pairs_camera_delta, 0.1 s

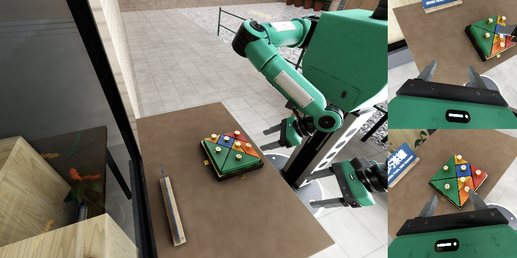R 279 42 672, -62 35 70, 40 -63 67, 80. L 359 185 522, -62 44 65, 27 -66 70, 80. Base. Camera 682, 0 -73 -68

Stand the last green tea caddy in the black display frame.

R: position x=+3 y=-2 z=-1 rotation rx=+0.0 ry=+0.1 rz=+0.1 | L: position x=+0 y=+0 z=+0 | base forward=+0 left=+0 turn_left=+0.0
